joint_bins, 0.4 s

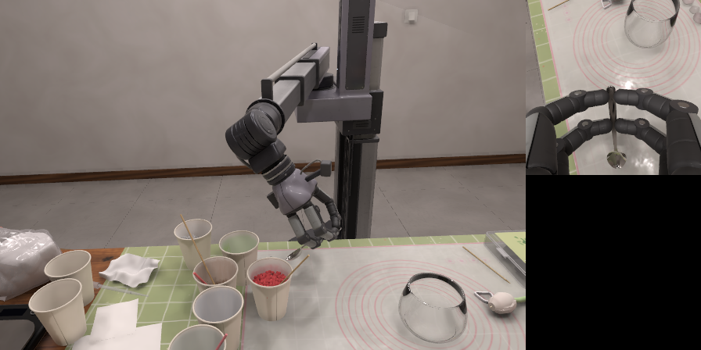R joints -76 247 247 37 -88 3, 145 987 97, -57 17 -80, 30 95 -1, 4, tips 18 -11 131, 18 9 131, -18 9 130, -18 -9 131. Torso joints 715. Camera 247 1573 501, 3 -91 -41, -100 -1 -5

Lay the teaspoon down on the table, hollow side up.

105 128 128 63 132 151 0 128 128 128 128 128 128 128 128 128 128 128 128 128
